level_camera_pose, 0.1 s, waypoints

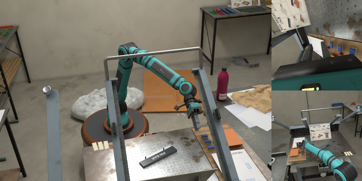R 272 953 1248, 12 57 -81, -9 82 57, 28. Base. Camera 1090, -3 49 87, 100 6 0
R568738562512557419491582557028 B500500500

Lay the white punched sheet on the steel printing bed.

R587750557512562422491579561028
